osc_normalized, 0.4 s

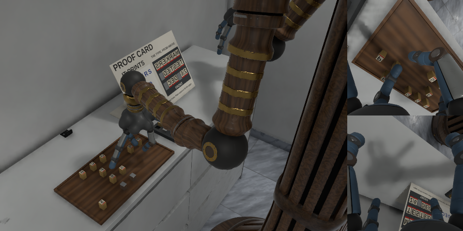R 568 -350 1122, 0 0 -100, 0 100 0, 195, tips 0 -110 179, 109 0 179, 0 109 179, -109 0 179. L 457 312 962, 1 -4 -100, -98 -20 0, 26, tips 0 23 178, 145 0 158, 0 -23 179, -145 0 158. Camera -300 833 1826, 58 -53 -62, -67 -74 1

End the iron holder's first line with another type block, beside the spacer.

[0.000, 0.000, 0.000, 0.000, 0.000, 0.000, -1.00, 0.000, 0.000, 0.000, 0.000, 0.000, 0.000, 0.000, 0.000, 0.000, 0.000, 0.000, 0.000, -0.125, 0.506, -0.013, 0.040, 0.012, 0.006, 0.74, 0.000, 0.000, 0.000, 0.000, 0.000, 0.000, 0.000, 0.000, 0.000, 0.000, 0.000, 0.000]
